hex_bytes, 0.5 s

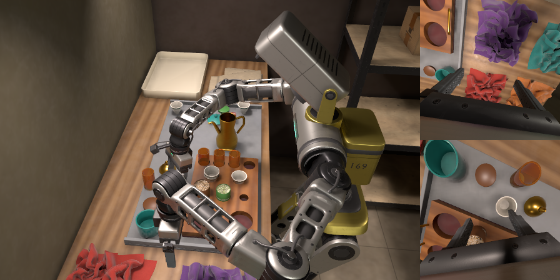R -120 948 920, -12 99 -8, -51 0 86, 79. L -89 811 554, 0 100 0, -10 0 -99, 110. Base. Camera 1063, 0 65 76, 100 0 0

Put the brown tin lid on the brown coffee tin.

C0F844ADC7D97F794248C800800800800800800000800800800
